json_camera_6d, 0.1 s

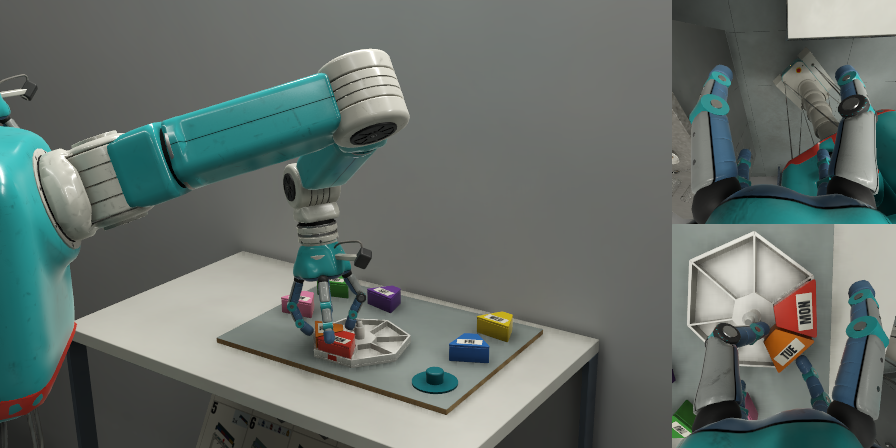R -11 151 1403, 12 98 15, -99 12 0, 46, tips 0 -30 123, 83 0 118, 0 30 123, -83 0 118. L -520 -81 1400, 2 95 31, 99 -5 9, 126, tips 0 73 123, 73 0 123, 0 -73 123, -73 0 123. Base. Camera 621, -3 -95 -31
{"right": {"position": [-0.011, 0.151, 1.403], "rotation": [0.021, 0.148, -0.989, -0.993, 0.119, -0.003], "gripper": 0.046, "thumb": [0.000, -0.030, 0.123], "index": [0.083, 0.000, 0.118], "middle": [0.000, 0.030, 0.123], "ring": [-0.083, 0.000, 0.118]}, "left": {"position": [-0.520, -0.081, 1.400], "rotation": [-0.099, -0.302, 0.948, 0.995, -0.052, 0.087], "gripper": 0.126, "thumb": [0.000, 0.073, 0.123], "index": [0.073, 0.000, 0.123], "middle": [0.000, -0.073, 0.123], "ring": [-0.073, 0.000, 0.123]}, "base": [0.000, 0.000, 0.000]}

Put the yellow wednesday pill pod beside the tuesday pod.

{"right": {"position": [-0.012, 0.133, 1.397], "rotation": [0.022, 0.148, -0.989, -0.993, 0.118, -0.004], "gripper": 0.047, "thumb": [0.000, -0.030, 0.123], "index": [0.089, 0.000, 0.114], "middle": [0.000, 0.029, 0.123], "ring": [-0.089, 0.000, 0.115]}, "left": {"position": [-0.520, -0.081, 1.400], "rotation": [-0.099, -0.303, 0.948, 0.995, -0.052, 0.087], "gripper": 0.126, "thumb": [0.000, 0.073, 0.123], "index": [0.073, 0.000, 0.123], "middle": [0.000, -0.073, 0.123], "ring": [-0.073, 0.000, 0.123]}, "base": [0.000, 0.000, 0.000]}
